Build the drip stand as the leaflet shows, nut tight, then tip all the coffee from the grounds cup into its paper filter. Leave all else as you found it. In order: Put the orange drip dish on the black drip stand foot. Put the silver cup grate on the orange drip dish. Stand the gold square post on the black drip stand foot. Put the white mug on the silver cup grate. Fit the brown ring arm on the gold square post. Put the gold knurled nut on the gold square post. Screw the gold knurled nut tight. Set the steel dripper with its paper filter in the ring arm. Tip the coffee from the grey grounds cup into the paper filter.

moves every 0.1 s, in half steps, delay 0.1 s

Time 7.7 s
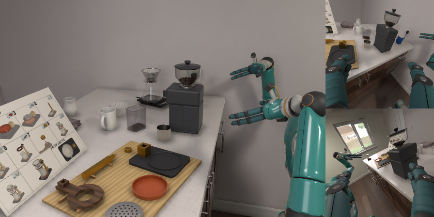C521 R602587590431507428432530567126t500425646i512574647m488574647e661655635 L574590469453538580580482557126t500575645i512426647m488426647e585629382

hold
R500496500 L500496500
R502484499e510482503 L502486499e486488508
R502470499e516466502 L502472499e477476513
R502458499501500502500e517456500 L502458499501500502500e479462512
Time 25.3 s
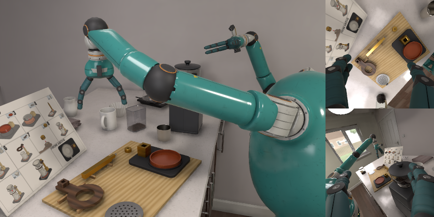C521 R564550568423507437441529575126t500425646i512574647m488574647e641614597 L450580468498600507598500522126t500573646i512428647m488428647e500551417

hold
hold
hold
hold
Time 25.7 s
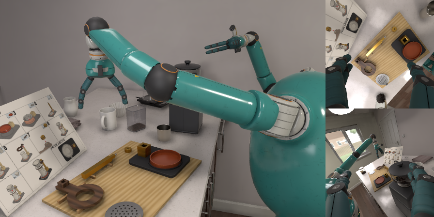C521 R564550568423507437441529575126t500425646i512574647m488574647e641614597 L450579468498600507598501522126t500573646i512428647m488428647e501551417

hold
hold
L507512484500488500500t500498500i500501500m500501500
L517526466500476500500t500490500i500510500m500509500
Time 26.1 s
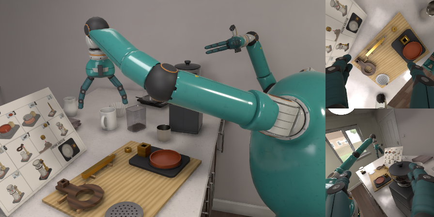C521 R564550568423507437441529575126t500425646i512574647m488574647e641614597 L450580468498600507597501523126t500573646i512428647m488428647e501550417

L525540443499462498500t500488500i500511500m500511500
L532550427499450498500t500489499i500511499m500510499
L536556422499444498500t500492499i500510499m500510499
L536556422499444498500t500495500i500511500m500510500
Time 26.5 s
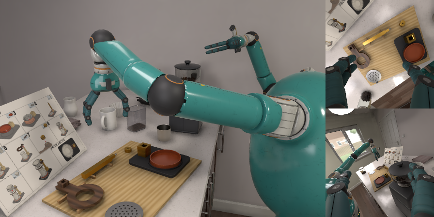C521 R564550568423507437441529575126t500425646i512574647m488574647e641614597 L456589455497600505585500552103t500560645i512440647m488440647e503554401

L536556422500444496500t500495500i500512500m500511500
L536556422500444496500t500495500i500513500m500512500
L536556422499444498500t500493500i500512500m500511500
L536556422499446498500t500492500i500512500m500512500
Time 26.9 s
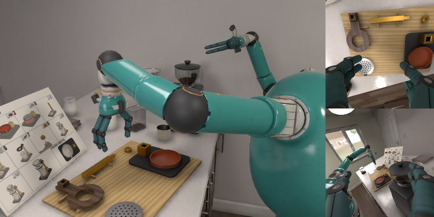C521 R564550568423507437441529575126t500425646i512574647m488574647e641614597 L464602438497600503556499583083t500554645i512454647m488453647e512556382

L538558421499444496500t500491500i500512500m500512500
L538558421499444496500t500491500i500512500m500512500
L536556422499444498500t500491500i500512500m500512500
L536556422499444498500t500491500i500511500m500512500
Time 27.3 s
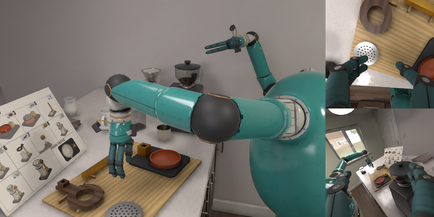C521 R564550568423507437441529575126t500425646i512574647m488574647e641614597 L472614420498600501517499599060t500544645i512468647m488466647e525555369

L536556422499446498500t500488500i500505500m500505500
L535554424499448498500t500488500i500504500m500506500e551492471
L530544439499456498500t500488500i500502500
L521530460499470498500t500499500i500503500
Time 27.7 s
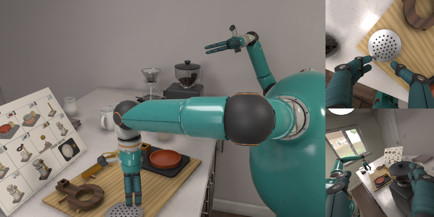C521 R564550568423507437441529575126t500425646i512574647m488574647e641614597 L480627404500600501476499597039t500531646i512475647m488475647e537552361

L510516477497484499500t500496499i500505499m500506499
Lt500499500i500501500m500501500
L500500500500500500500t500494499i500503499m500503499
Lt500498500i500498500m500498500
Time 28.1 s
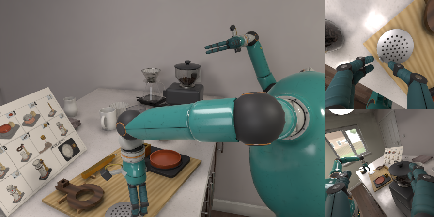C521 R564550568423507437441529575126t500425646i512574647m488574647e641614597 L482630400500600500466500594030t500527645i512479646m488479646e541551359

Lt500498500i500501500m500500499
Li500498501m500498501
hold
hold
Li500499500m500499500
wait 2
L499510503t500496501i500505500m500505500
L500520504
L500530506t500496500
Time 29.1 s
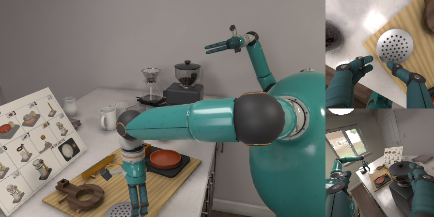C521 R564550568423507437441529575126t500425646i512574647m488574647e641614597 L482630400500600500467500594030t500525645i512477647m488477647e540551359

L500534504t500497499i500503499m500503499
L501528502t500498500i500501500m500501500
L500518500t500499500
L500510500
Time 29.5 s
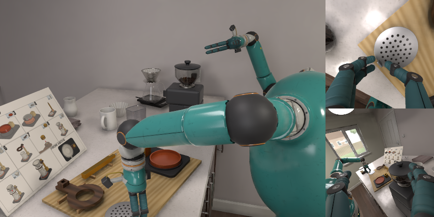C521 R564550568423507437441529575126t500425646i512574647m488574647e641614597 L482637401500600500467500594020t500520645i512482646m488482646e538552360

hold
hold
Lt500496500i500504500m500505500
Lt500495500i500505500m500506500
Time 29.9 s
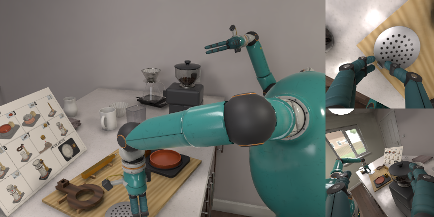C521 R564550568423507437441529575126t500425646i512574647m488574647e641614597 L482638401500600500467500594020t500519646i512482647m488482647e538552360

Lt500495500i500505500
Lt500495500i500505500m500506500
Lt500495500i500505500m500506500
Lt500495500i500505500m500506500
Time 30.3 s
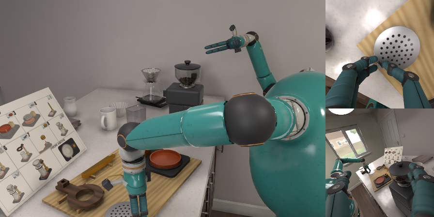C521 R564550568423507437441529575126t500425646i512574647m488574647e641614597 L482638401500600500467500594008t500513646i512488647m488489647e538552360

Lt500495500i500506500m500506500
Lt500495500i500506500
Lt500498499i500502499m500502499
Lt500495497i500503498m500505497
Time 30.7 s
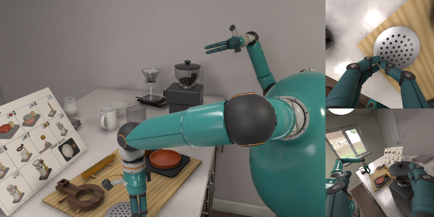C521 R564550568423507437441529575126t500425646i512574647m488574647e641614597 L482638401500600500467500594000t500509646i512494647m488493648e538552360

Lt500491495i500505497m500508496
Lt500489495i500506497m500509496
Li500506497m500510495
L501498502
L500486500500498500500m500511495
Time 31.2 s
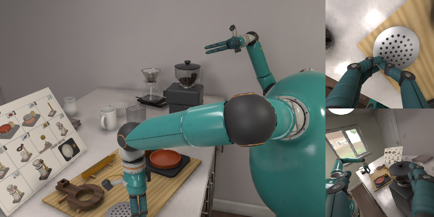C521 R564550568423507437441529575126t500425646i512574647m488574647e641614597 L482638401500600500467500594000t500507645i512498644m488494647e538552360

L501470502
L503456507t500495498i500501500m500507497
L507450519t500497499i500499501m500506498
L517462543t500496498
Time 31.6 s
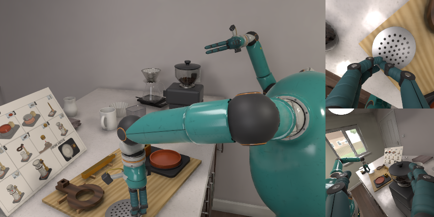C521 R564550568423507437441529575126t500425646i512574647m488574647e641614597 L482632402500600500466500594000t500507645i512498644m488494646e539551360

L528478571t500494497i500501499m500507497
L537490589t500492497i500503499m500508497
L540496596t500491495i500504498m500509496
L541498600t500490495i500504498m500510496
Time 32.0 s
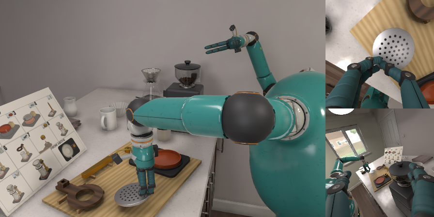C521 R564550568423507437441529575126t500425646i512574647m488574647e641614597 L488626415500600500466500594000t500508645i512498645m488494647e536552361

L541498600t500489494i500505497m500511495
L541498600i500504498
L541498600503502501500i500504498
L541498600e434514562
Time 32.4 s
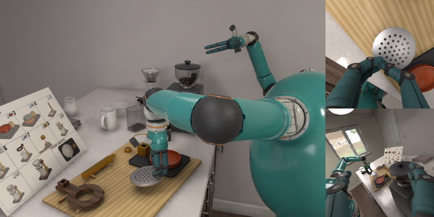C521 R564550568423507437441529575126t500425646i512574647m488574647e641614597 L497626437500600499466501594000t500507645i512499644m488494647e524556369

L541498600e434512573
L542498602e435512586
L542504597
L531494580
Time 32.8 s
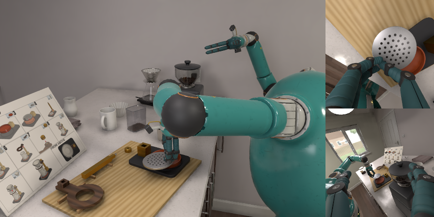C521 R564551568423507437441530575126t500425646i512574647m488574647e641614597 L506626459500600499467501594000t500507645i512499644m488494646e509559385

L524496555
L513500527
L503500507
L500500500
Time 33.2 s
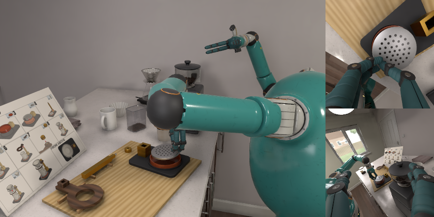C521 R564550568423507437441529575126t500425646i512574647m488574647e641614597 L512625472500600500467500594000t500507645i512499644m488494646e502561398

hold
hold
hold
hold
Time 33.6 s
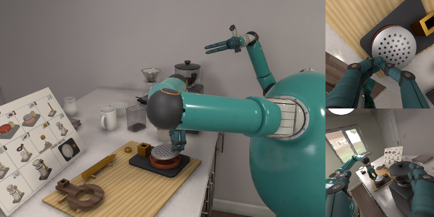C521 R564550568423507437441529575126t500425646i512574647m488574647e641614597 L512625472500600500467500594000t500507645i512499644m488494646e502561398

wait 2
L500502500
L499506498500502500500
L499510498500504500500
L499510498500504500500
L501510497500504500500
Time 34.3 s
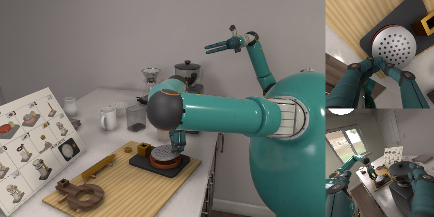C521 R564550568423507437441529575126t500425646i512574647m488574647e641614597 L511627471500600500468500595000t500507645i512499644m488494646e502562398

L501510497500504500500
L499510498500504500500
L499510498
L500510500
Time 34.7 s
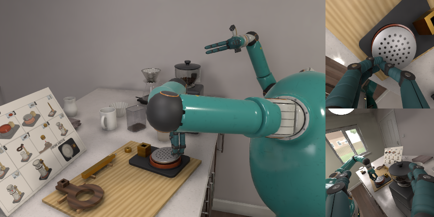C521 R564550568423507437441529575126t500425646i512574647m488574647e641614597 L511629471500600500471500596000t500507645i512499644m488494646e502563397

L500510500
L500510500
L500510500
L500510500
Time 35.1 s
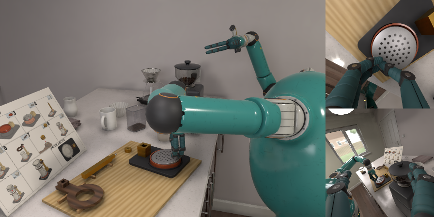C521 R564550568423507437441529575126t500425646i512574647m488574647e641614597 L511631471500600500471500596000t500507645i512499644m488494646e502564398

L500510500
L500510500
L500510500
L500512500t500491496m500512495
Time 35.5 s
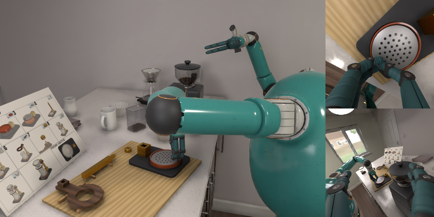C521 R564550568423507437441529575126t500425646i512574647m488574647e641614597 L511633471500600500471500596000t500507644i512499644m488494646e502565398

L500512500
L500498500
L500498500
hold
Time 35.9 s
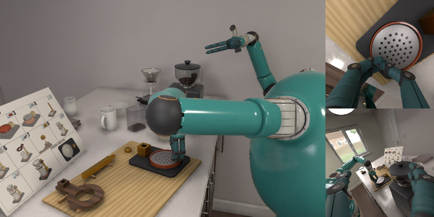C521 R564550568423507437441529575126t500425646i512574647m488574647e641614597 L511634471500600500471500596000t500507645i512499644m488494646e501565398

hold
hold
hold
Lt500495498i500502499m500506497
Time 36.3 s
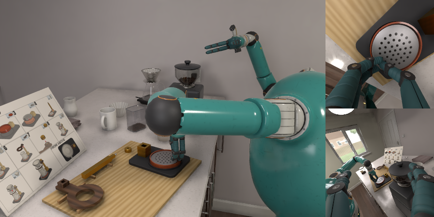C521 R564550568423507437441529575126t500425646i512574647m488574647e641614597 L511634471500600500471500596000t500507645i512499644m488494647e501565398

Lt500499500i500501500m500501500
Lt500502500i500498500m500498500
Lt500503500i500497500m500497500
Lt500504500i500496500m500496500
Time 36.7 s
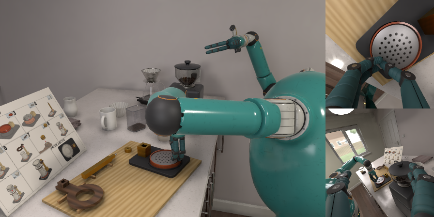C521 R564550568423507437441529575126t500425646i512574647m488574647e641614597 L511634471500600500471500596000t500509645i512498644m488493647e501565398

Lt500506500i500492501m500493500
Lt500506500i500492502m500492500
Lt500503500i500492502m500494500
Lm500498500
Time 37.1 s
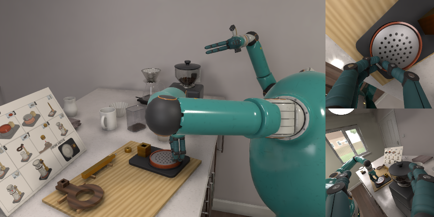C521 R564550568423507437441529575126t500425646i512574647m488574647e641614597 L511634471500600500471500596009t500515645i512491645m488486647e501565398

hold
L500494500t500502500i500496500m500499500
L500480500
L495464504t500509500i500490500m500492500
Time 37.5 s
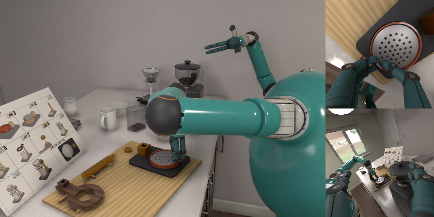C521 R564550568423507437441529575126t500425646i512574647m488574647e641614597 L511633471500600500471500596013t500516645i512486646m488485647e502565398

L487454511499496503500t500516500i500483500m500484500
L471460524495490509500t500516500i500483500m500483500
L448478542490482513500m500488500
L431492553487476516500i500494500
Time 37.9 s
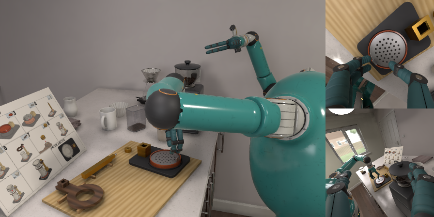C521 R564550568423507437441529575126t500425646i512574647m488574647e641614597 L507624474496600497466501594043t500531645i512470646m488471647e501562400

L420498555486474518500t500502500
L416498548485472521500e487498582
L411498537483470524500
L405500522483470524500
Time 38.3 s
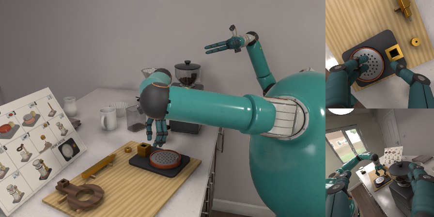C521 R564550568423507437441529575126t500425646i512574647m488574647e641614597 L489623485485598484447506585049t500534645i512467646m488467647e497563418

L402502506483468524500
L403500489483470524500
L406500474483472524500
L410500462485472521500
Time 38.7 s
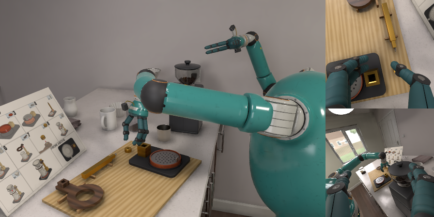C521 R564550568423507437441529575126t500425646i512574647m488574647e641614597 L467623485475591467428506569049t500534645i512467646m488467647e496564430

L413500453485472521500
L423500453488476518500
L442500462491484514500
L465500477493490509500
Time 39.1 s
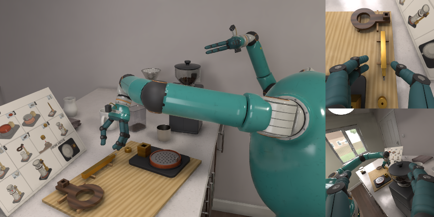C521 R564550568423507437441529575126t500425646i512574647m488574647e641614597 L450623475472584453415501553049t500534645i512467646m488467647e496566435

L486502491
hold
hold
hold
L499506498t500495500i500504500m500505500
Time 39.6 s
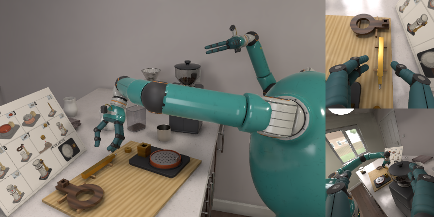C521 R564550568423507437441529575126t500425646i512574647m488574647e641614597 L447623473471582450414500551049t500534645i512467646m488467647e496566436

L496514495
L493524494501500502500i500504500m500505500
L491532493t500496500i500504500m500504500
L489536489t500498500i500501500m500502500
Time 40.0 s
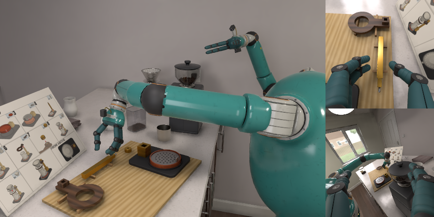C521 R564550568423507437441529575126t500425646i512574647m488574647e641614597 L446627472470582451414500551041t500529645i512471646m488472647e496568436

L490538487t500492498i500505499m500506498
L490540485t500498500i500501500m500502500
L492540484t500494499i500505500m500505499
L493532488t500503501i500500501m500498501
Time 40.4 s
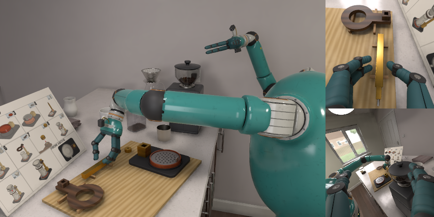C521 R564550568423507437441529575126t500425646i512574647m488574647e641614597 L443636469470582450414500551032t500524645i512474646m488476646e496572435

L494520491
hold
L499502498
Lt500496500i500504500m500504500
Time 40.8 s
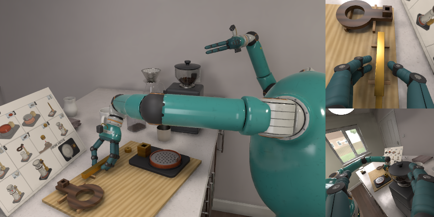C521 R564550568423507437441529575126t500425646i512574647m488574647e641614597 L443639468470582450414499551035t500526645i512474647m488475647e495574434

Li500505500m500505500
Lt500495500i500505500
Lt500495500i500505500m500505500
Lt500496500i500505500m500505500
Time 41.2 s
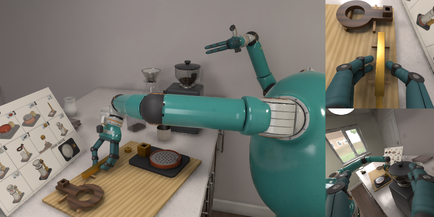C521 R564550568423507437441529575126t500425646i512574647m488574647e641614597 L443639468470582450414500551027t500522645i512479647m488477647e495574434

Lt500496500i500505500m500506500
Lt500496500i500505500
Lt500495500i500505500m500507499
Lt500501500i500505500m500507499
